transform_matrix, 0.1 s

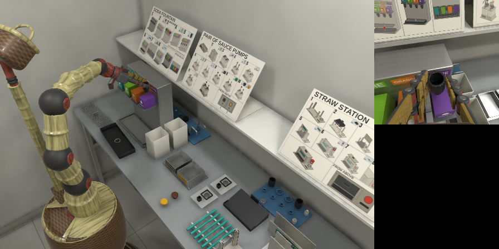R 582 255 411, 77 -15 -62, -19 -98 1, 34. Base. Camera -144 -1072 1398, 46 60 -65, 78 -62 -2
matrix: 0.608 -0.185 0.772 0.582 -0.108 -0.983 -0.151 0.255 0.787 0.008 -0.617 0.411; gripper: 0.034
base: 0.000 0.000 0.000

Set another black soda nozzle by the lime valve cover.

matrix: 0.615 -0.116 0.780 0.584 -0.064 -0.993 -0.097 0.327 0.786 0.010 -0.618 0.414; gripper: 0.029
